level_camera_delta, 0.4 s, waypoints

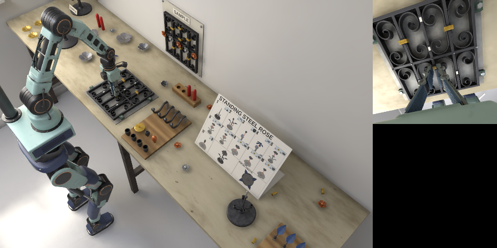R -397 1419 1302, -1 100 0, 67 0 -74, 12. Base. Camera 1468, 0 80 60, 100 0 0

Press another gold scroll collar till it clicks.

R500514500500502500500 B500500500
